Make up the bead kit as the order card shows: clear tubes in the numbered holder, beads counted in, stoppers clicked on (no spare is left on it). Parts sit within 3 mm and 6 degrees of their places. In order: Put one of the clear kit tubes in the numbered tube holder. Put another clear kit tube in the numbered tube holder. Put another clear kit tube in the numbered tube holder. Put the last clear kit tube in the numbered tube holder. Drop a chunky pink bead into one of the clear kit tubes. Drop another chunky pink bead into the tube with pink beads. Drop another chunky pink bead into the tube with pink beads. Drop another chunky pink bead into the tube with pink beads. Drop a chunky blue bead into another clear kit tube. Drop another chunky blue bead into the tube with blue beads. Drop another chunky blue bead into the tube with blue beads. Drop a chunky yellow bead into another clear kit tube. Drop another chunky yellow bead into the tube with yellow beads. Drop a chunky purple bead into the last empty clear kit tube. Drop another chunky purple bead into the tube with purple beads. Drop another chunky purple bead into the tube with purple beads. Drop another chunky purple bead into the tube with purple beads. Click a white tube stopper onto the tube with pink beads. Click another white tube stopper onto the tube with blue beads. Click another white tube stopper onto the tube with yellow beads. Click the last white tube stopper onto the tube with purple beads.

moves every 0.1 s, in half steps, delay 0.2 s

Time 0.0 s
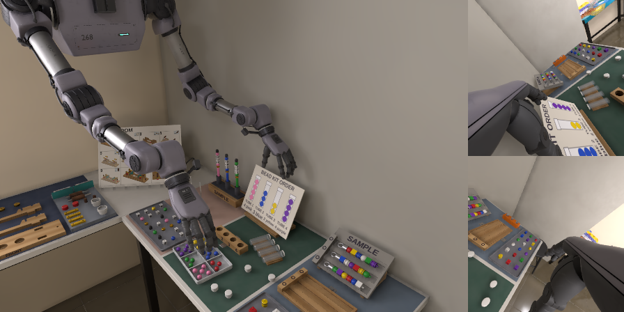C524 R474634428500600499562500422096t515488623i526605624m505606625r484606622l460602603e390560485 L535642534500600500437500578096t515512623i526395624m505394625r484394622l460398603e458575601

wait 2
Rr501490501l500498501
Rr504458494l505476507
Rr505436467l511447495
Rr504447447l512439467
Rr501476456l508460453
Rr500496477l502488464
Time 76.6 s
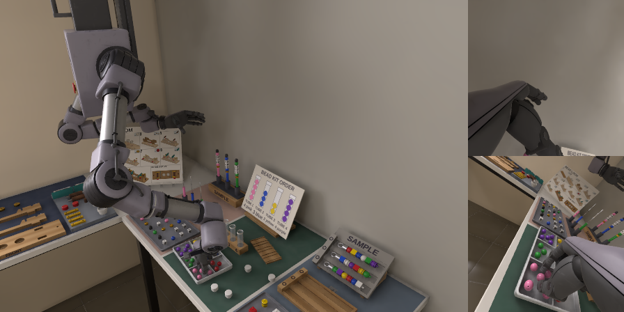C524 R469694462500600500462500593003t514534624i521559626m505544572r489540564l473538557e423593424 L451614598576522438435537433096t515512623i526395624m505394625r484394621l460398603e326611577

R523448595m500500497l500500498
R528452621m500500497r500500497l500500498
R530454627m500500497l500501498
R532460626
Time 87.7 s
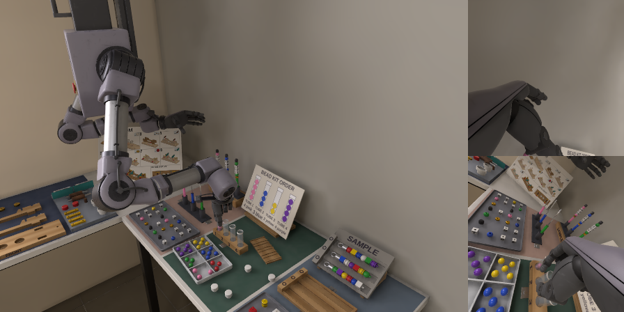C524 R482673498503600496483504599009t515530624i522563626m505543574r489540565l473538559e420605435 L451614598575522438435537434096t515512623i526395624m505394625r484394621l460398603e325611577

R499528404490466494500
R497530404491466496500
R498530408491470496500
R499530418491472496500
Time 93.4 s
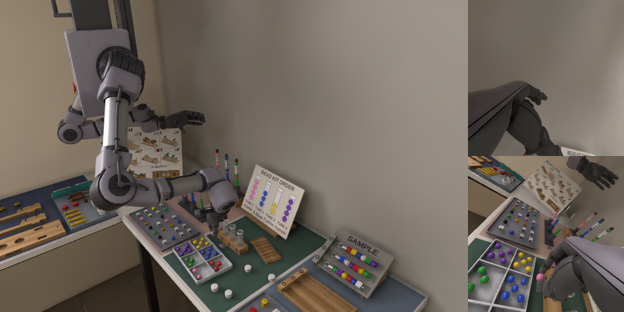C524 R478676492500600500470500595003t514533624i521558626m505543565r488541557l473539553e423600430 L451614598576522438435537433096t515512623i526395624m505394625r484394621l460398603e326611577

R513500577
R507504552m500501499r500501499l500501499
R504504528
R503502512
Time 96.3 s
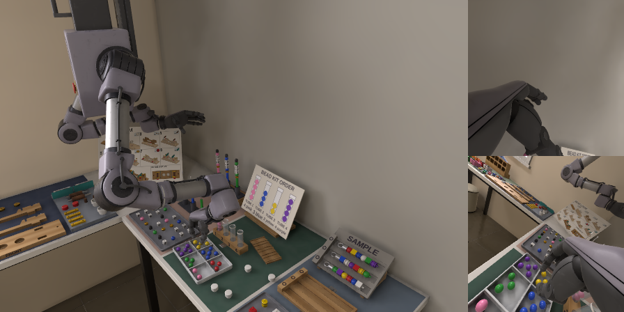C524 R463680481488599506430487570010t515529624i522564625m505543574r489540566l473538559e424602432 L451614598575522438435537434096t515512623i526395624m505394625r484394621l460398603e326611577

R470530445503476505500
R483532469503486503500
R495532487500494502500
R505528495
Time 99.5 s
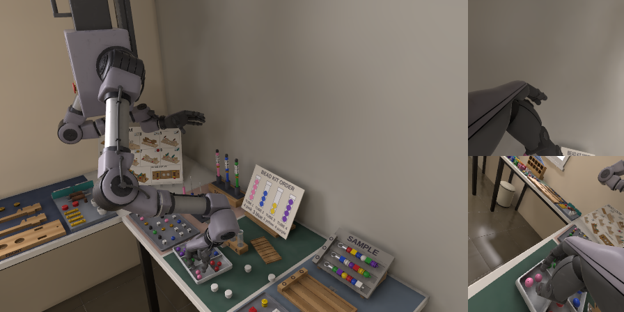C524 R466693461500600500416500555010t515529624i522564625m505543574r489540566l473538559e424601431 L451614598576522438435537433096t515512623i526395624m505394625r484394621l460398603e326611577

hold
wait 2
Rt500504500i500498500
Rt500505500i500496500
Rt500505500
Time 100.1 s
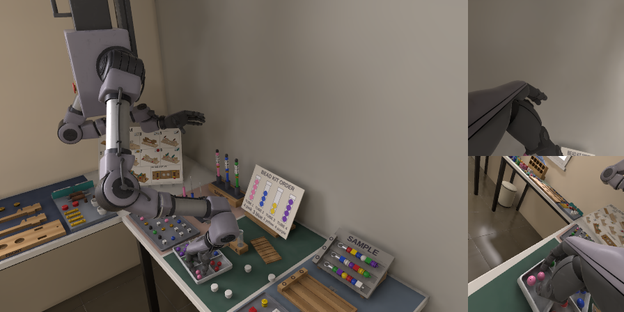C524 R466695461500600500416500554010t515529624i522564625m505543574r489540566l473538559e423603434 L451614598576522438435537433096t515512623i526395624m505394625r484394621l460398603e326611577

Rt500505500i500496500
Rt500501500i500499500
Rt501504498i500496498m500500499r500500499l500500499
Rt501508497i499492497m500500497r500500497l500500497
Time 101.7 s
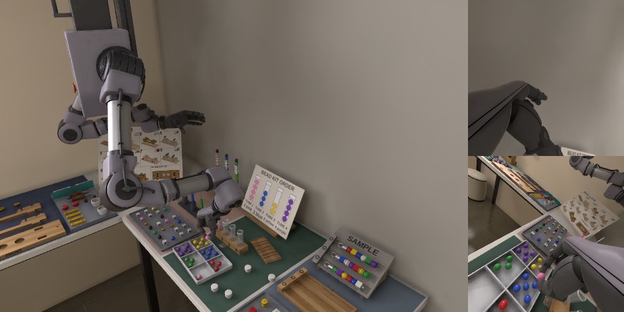C524 R474678488501600500431501572002t515535624i522560625m505543565r488541557l473539553e424607438 L451614598576522438435537433096t515512623i526395624m505394625r484394621l460398603e326611577

R525496587502516500500
R518502564500512500500
R513504542
R507504521500502500500
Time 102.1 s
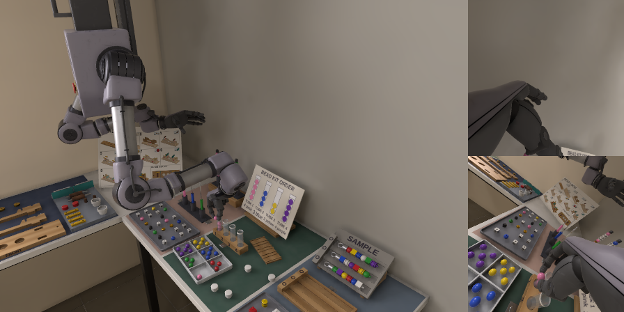C524 R480674509500600500444500583003t515535624i522560625m505544563r488542556l472540551e424618458 L451614598576522438435537433096t515512623i526395624m505394625r484394621l460398603e326611577

hold
R500500500
hold
hold
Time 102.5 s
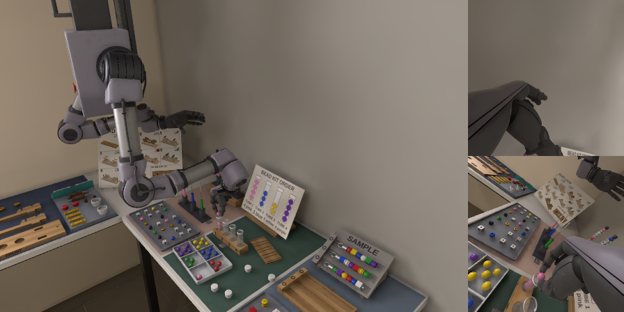C524 R481674515500600500446500584003t515535624i522560625m505544563r488542556l472540551e424621466 L451614598576522438435537433096t515512623i526395624m505394625r484394621l460398603e326611577

Rt501504499i500496499
Rt501500500i500499500
Rt500499500i500501500
Rt500499500
Rt500499500i500501500
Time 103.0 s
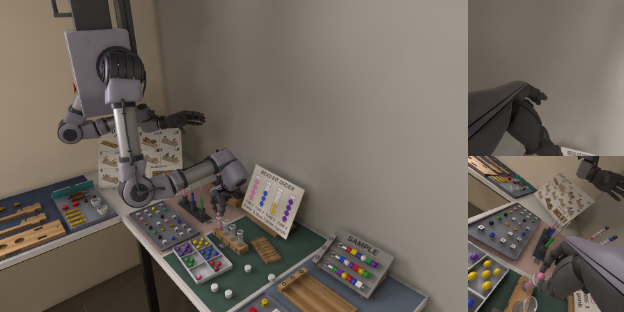C524 R481674515500600500446500584004t515534624i522561625m505544563r488542556l472540551e424621466 L451614598576522438435537433096t515512623i526395624m505394625r484394621l460398603e326611577

Rt500499500i500501500
hold
hold
R498496490500502500500t500498500m500499505r500499504l500499504
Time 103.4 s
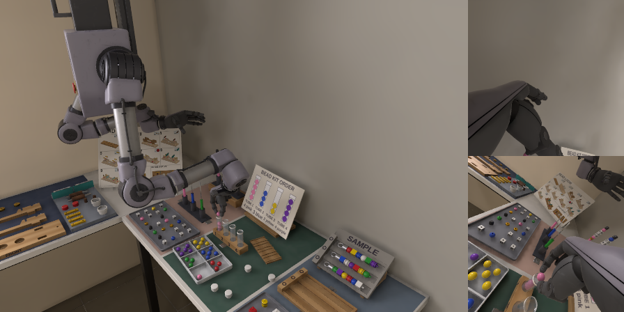C524 R481674515500600500446500584006t515532624i522562625m505544563r488542556l472540551e424621466 L451614598576522438435537433096t515512623i526395624m505394625r484394621l460398603e326611577

R494486475500504500500i500501500m500498507r500499505
R487490450500506500500t500498500m500498507r500500506l500499504
R479504425500508500500m500500506r500499506l500499505
R476528409500512500500m500501504
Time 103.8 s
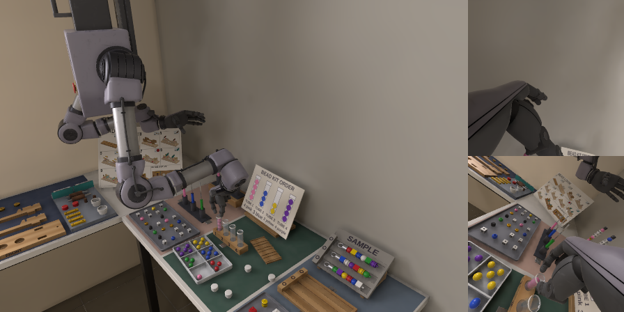C524 R481673511500600500448500585007t514531624i522563625m505543568r488541560l473539554e424620461 L451614598576522438435537434096t515512623i526395624m505394625r484394621l460398603e326611577

R475548403502516500500t501499500m500501503r500499503l500499504
R477560413502518500500m500501502
R481558431500514500500r500500501
R489546457500510500500
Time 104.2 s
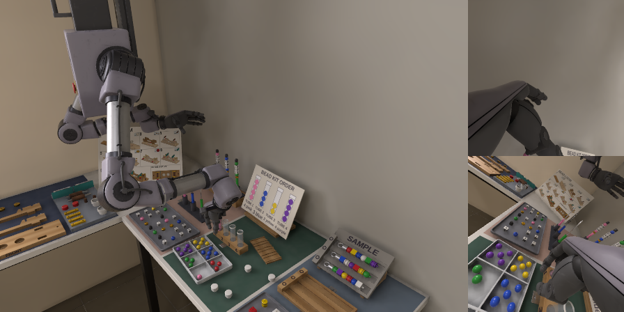C524 R476678495500600500455500589008t515530624i522563625m505543573r489540565l473538558e422608439 L451614598575522438435537434096t515512623i526395624m505394625r484394621l460398603e325611577

R496536480
R498524492
hold
hold
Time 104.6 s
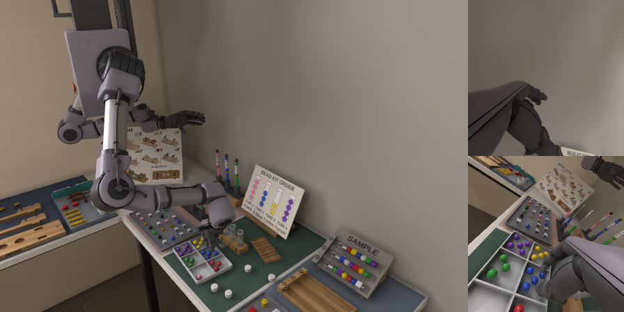C524 R474689484500600500462500593009t515529624i522563625m505544574r489540566l473537560e420604434 L451614598576522438435537433096t515512623i526395624m505394625r484394621l460398603e326611577

hold
R500512502
R498524502
R498524502
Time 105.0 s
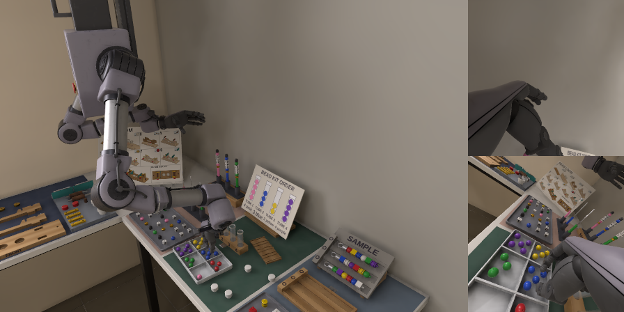C524 R474690484500600500462500593009t515529624i522563625m505544574r489540566l473537560e420605435 L451614598576522438435537433096t515512623i526395624m505394625r484394621l460398603e326611577

R500518500
hold
R500502500
hold
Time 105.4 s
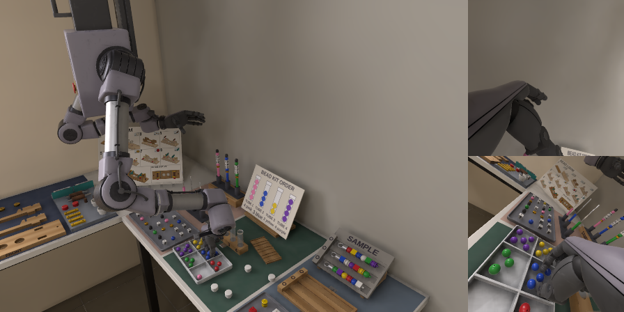C524 R474695484500600500462500593009t515529624i522563625m505544574r489540566l473537560e420608439 L451614598576522438435537433096t515512623i526395624m505394625r484394621l460398603e326611577

hold
Rt500503500i500498500
Rt500504500i500496500
Rt500504500
Rt500504500i500496500
Rt500499500i500499500
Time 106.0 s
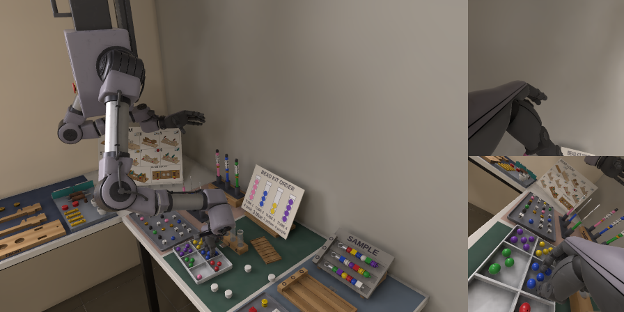C524 R474695484500600500462500593006t515531624i522562625m505544574r489540566l473537560e420608439 L451614598576522438435537433096t515512623i526395624m505394625r484394621l460398603e326611577

Rt500504499i499496499m500500499r500500499l500500499
Rt501508498i500492497m500500497r500500497l500500497
hold
R500490500t501509498i499492498m500500497r500500497
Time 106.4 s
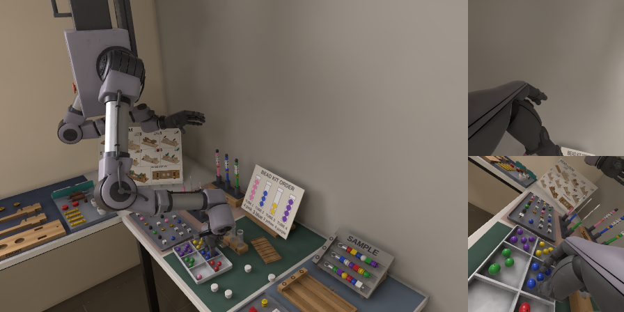C524 R474695484500600500462500593005t515532624i522560626m505544574r489540566l473537560e420608439 L451614598576522438435537433096t515512623i526395624m505394625r484394621l460398603e326611577

R500468502m500500497r500500497l500500498
R509446512m500500497l500500498
R521434532t502507498i499492497m500500497r500500497l500500498
R534430554m500500497r500501497l500500498
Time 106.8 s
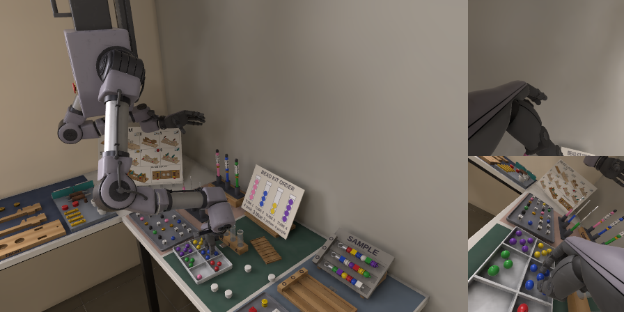C524 R474693484500600500462500593002t514534624i521559626m505544571r489540563l473537557e420606437 L451614598576522438435537433096t515512623i526395624m505394625r484394621l460398603e326611577

R544432568
R546450570m500500497r500501497l500501498
R543474566
R534496552
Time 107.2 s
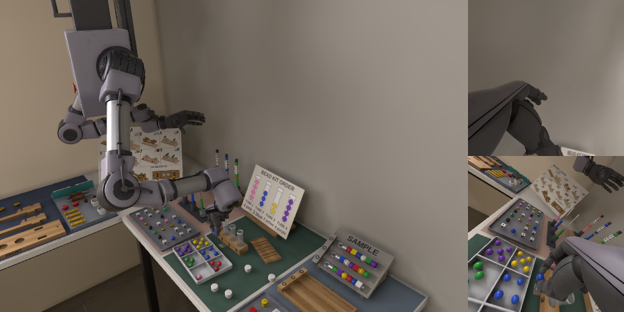C524 R480677494500600500462500592003t514534624i521558625m505544567r488541558l473537554e424607437 L451614598576522438435537433096t515512623i526395624m505394625r484394621l460398603e326611577

R522504536m500501498r500501499l500501499
R512504518
hold
R500500502r500501500l500501499
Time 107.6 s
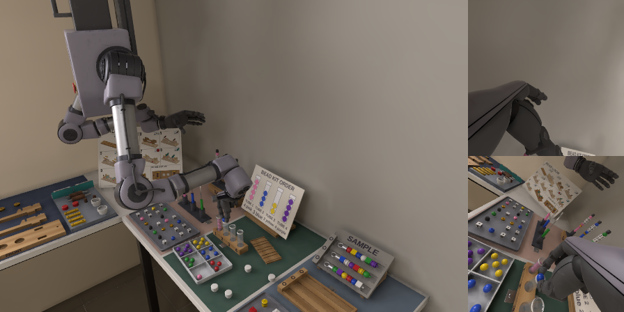C524 R487674505500600500462500593003t514534624i521558625m505544564r488541556l473538552e428615451 L451614598576522438435537433096t515512623i526395624m505394625r484394621l460398603e326611577

hold
R500500500
Rt502504499i500496499
Rt500499500i500499500r500499500l500499501
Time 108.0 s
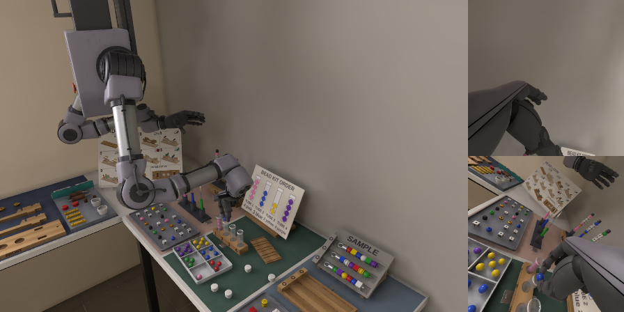C524 R488674507500600500462500593003t514534624i521558625m505545563r488543556l472540551e428616453 L451614598576522438435537433096t515512623i526395624m505394625r484394621l460398603e326611577

Ri500501500
hold
Rt500499500i500501500
Ri500501500
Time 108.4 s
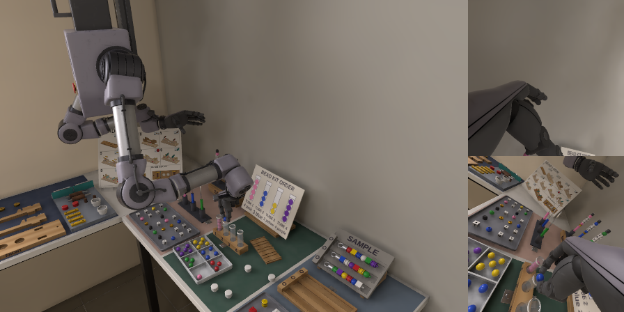C524 R488674507500600500462500593005t514532624i522560626m505545563r488542556l473539552e428616453 L451614598576522438435537433096t515512623i526395624m505394625r484394621l460398603e326611577

Rt500497500i500503500
hold
Rm500499505r500499504l500499503
Ri500501500m500500506r500498506l500499505
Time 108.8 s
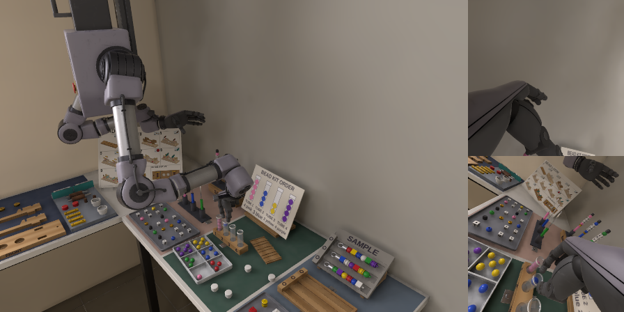C524 R488675507500600500462500593008t514530624i522562626m505545563r488542556l473539552e428616453 L451614598576522438435537433096t515512623i526395624m505394625r484394621l460398603e326611577

R496496491500502500500t501500500m500500506r500498508
R488486472498508498500m500500506l500500504
R479488449494516499500m500499505r500500504l500500503
R470502429491524498500m500499504
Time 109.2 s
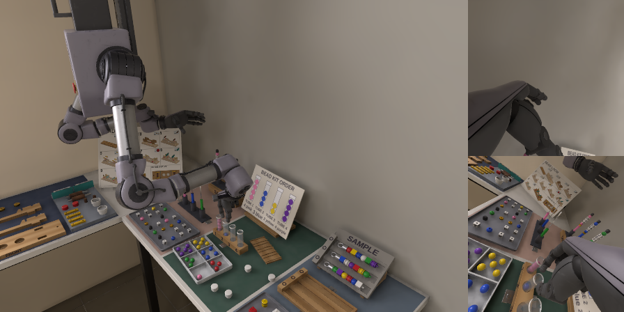C524 R487674505500600500463500593010t515529624i522563626m505544569r489540563l473538557e428615451 L451614598576522438435537434096t515512623i526395624m505394625r484394621l460398603e326611577

R466518421489528496500
R467526425489530496500
R471530435489532496500
R473532434489532496500
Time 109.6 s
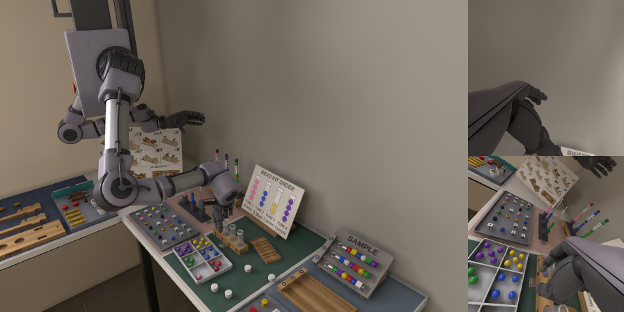C524 R481675490502600492481508598009t515529624i522563626m505543574r489540566l473538559e422604434 L451614598575522438435537434096t515512623i526395624m505394625r484394621l460398603e325611577

R474534436489532496500
R475536440489530494500
R480536457491522496500
R489534476496512499500
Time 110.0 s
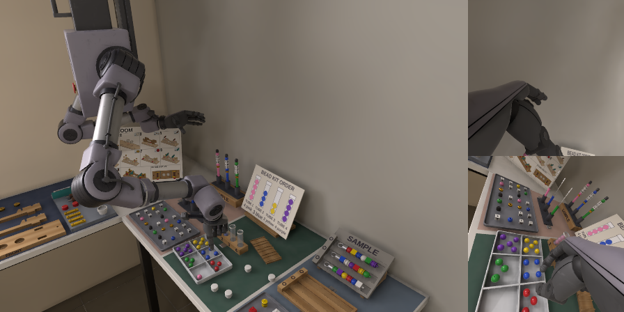C524 R476682476501599484505516599009t515529624i522563626m505543574r489540566l473538559e416593424 L451614598575522438435537434096t515512623i526395624m505394625r484394621l460398603e326611577

R496532493498504498500
R498528502
R498522509
R500510510500500500500
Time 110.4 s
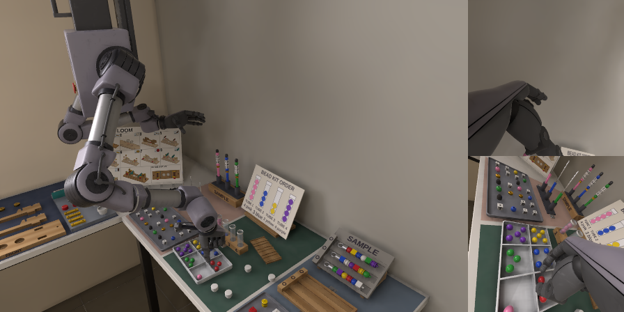C524 R474689471501598480513519597009t515529624i522563626m505543574r489540566l473538559e411594425 L452614598576522438435537433096t515512623i526395624m505394625r484394621l460398603e326611577

R500502508
R500500508
R498500509
R500500508
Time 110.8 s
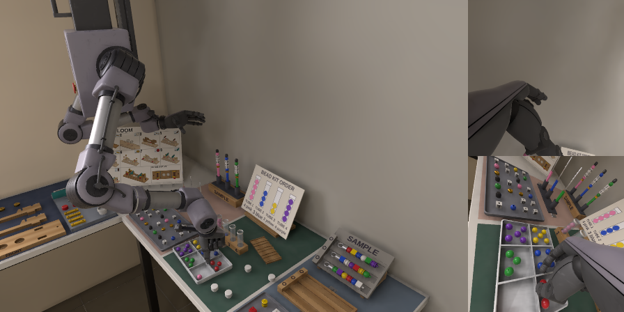C524 R473691473501598480513519597009t515529624i522563626m505543574r489540566l473538559e409598429 L451614598576522438435537433096t515512623i526395624m505394625r484394621l460398603e326611577

R500500508
R500500508
R499492506
R498478502
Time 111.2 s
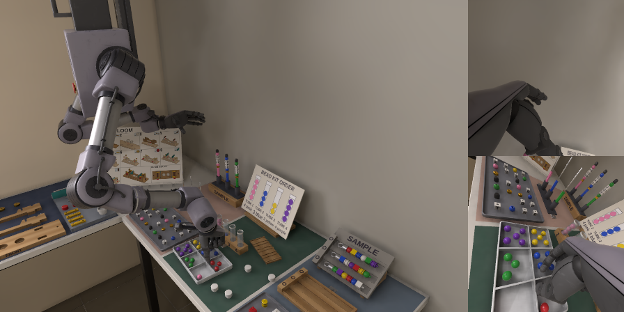C524 R473691474501598480513519597009t515529624i522563626m505543574r489540566l473538559e408600431 L451614598576522438435537433096t515512623i526395624m505394625r484394621l460398603e326611577

R498478500502500500500
R499490504506500501500
R499502513515500501500
R500508520521500502500
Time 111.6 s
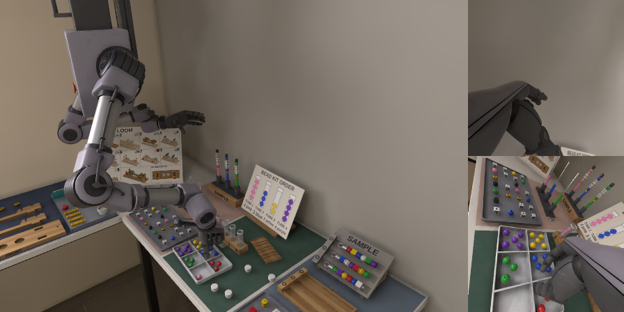C524 R473688475501598481513518597009t515529624i522563626m505543574r489540566l473538559e408598429 L451614598576522438435537433096t515512623i526395624m505394625r484394621l460398603e326611577

R498508521523500501500
R498508519521500502500
R499504513515500501500
hold
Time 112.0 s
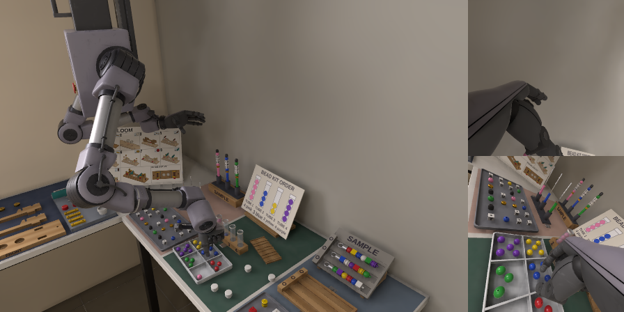C524 R473689479500600494513506599009t515529624i522563626m505543574r489540566l473538559e410597428 L451614598576522438435537433096t515512623i526395624m505394625r484394621l460398603e326611577

hold
hold
R500512502
R500524502
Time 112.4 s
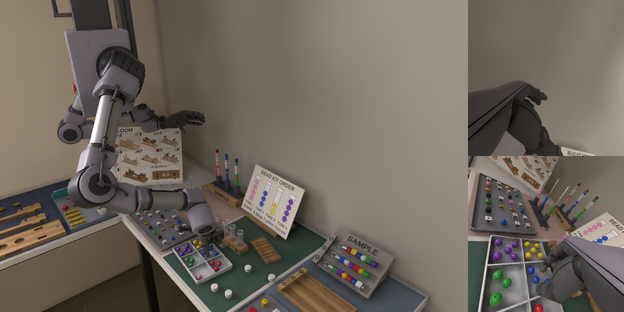C524 R472690481500600500513500599009t515529624i522563626m505543574r489540566l473538559e411597427 L451614598576522438435537433096t515512623i526395624m505394625r484394621l460398603e326611577

R500526502
R500518502
R500510500
hold
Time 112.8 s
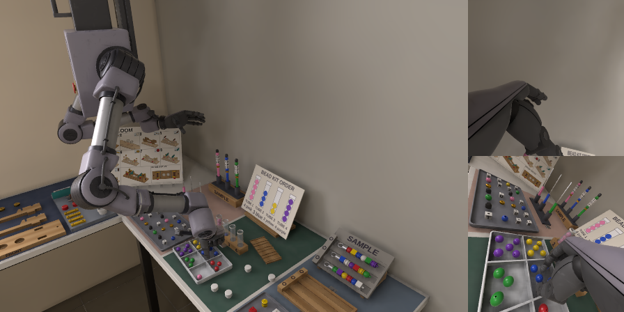C524 R472694481500600500513500599009t515529624i522563626m505543574r489540566l473538559e411600430 L451614598576522438435537433096t515512623i526395624m505394625r484394621l460398603e326611577

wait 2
Rt500504500i500496500
Rt500505500i500495500
Rt500505500i500494500
hold
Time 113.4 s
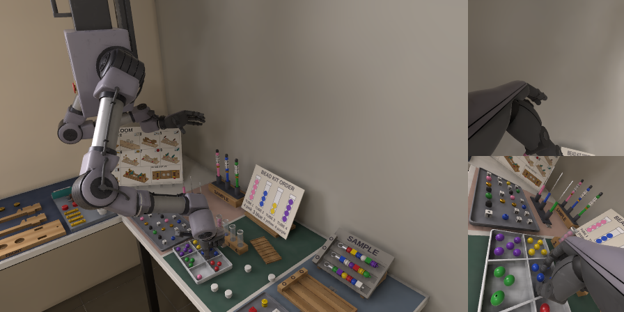C524 R472695481500600500513500599008t515530624i522563626m505543574r489540566l473538559e411601431 L451614598576522438435537433096t515512623i526395624m505394625r484394621l460398603e326611577

Rt501504499i500495498
Rt501508497i499491496m500500497r500500497l500500498
R500488500t501509497
R502466502t501510497i499491497m500500497r500500497l500500497
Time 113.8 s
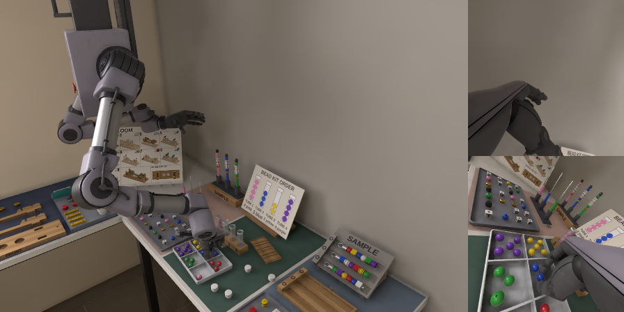C524 R472695482500600500513500599004t515532625i522559626m505543574r489540566l473538559e411601431 L451614598576522438435537433096t515512623i526395624m505394625r484394621l460398603e326611577

R509446514m500500497r500500497
R525434538m500500497l500500498
R538430561m500500497r500500497l500500498
R549432575
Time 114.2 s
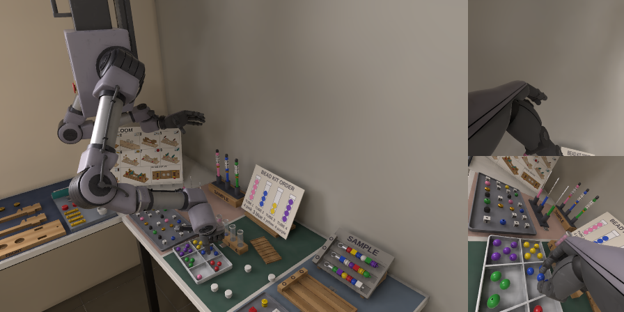C524 R473688483500600500513500599003t514533624i521558625m505543570r489540562l473538556e411597428 L451614598576522438435537433096t515512623i526395624m505394625r484394621l460398603e326611577

R550450577t503510498m500500497r500501497l500501498
R544476570
R535494558m500500497r500501498l500501498
R525502538
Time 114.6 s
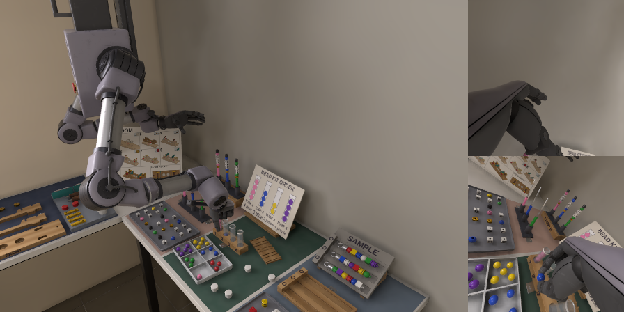C524 R482675497500600500513500599003t514533624i521558625m505543567r489540559l473538554e415603434 L452614598576522438435537433096t515512623i526395624m505394625r484394621l460398603e326611577

R514504519m500501498r500501499l500501498
R506502507
hold
R500500500
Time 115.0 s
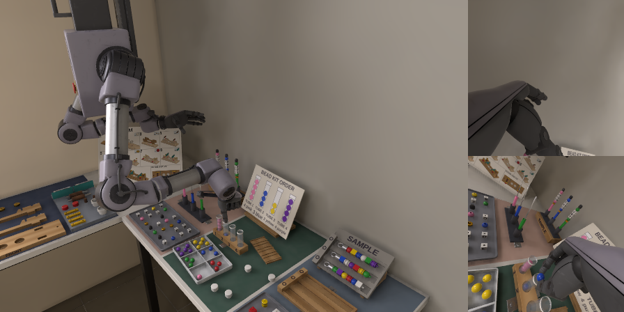C524 R488674506500600500513500599003t514534625i521559626m505544564r488542557l472539552e417612446 L451614598576522438435537433096t515512623i526395624m505394625r484394621l460398603e326611577

hold
Rt501505499i499495499
Rt499500500i500499500
Rt500499500i500501500
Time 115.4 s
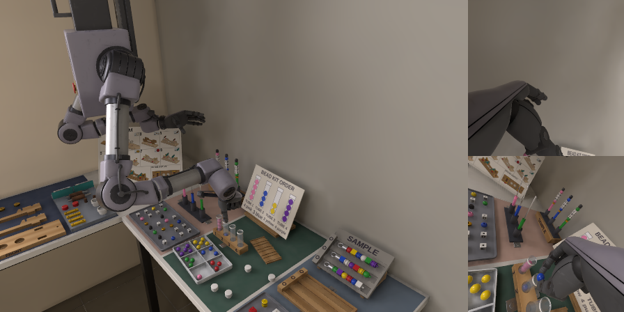C524 R488675506500600500513500599003t514534625i521559626m505544563r488542557l472540551e417613447 L451614598576522438435537433096t515512623i526395624m505394625r484394621l460398603e326611577

hold
Rt501499500i500501500
Ri500501500
Rt500496500i500504500
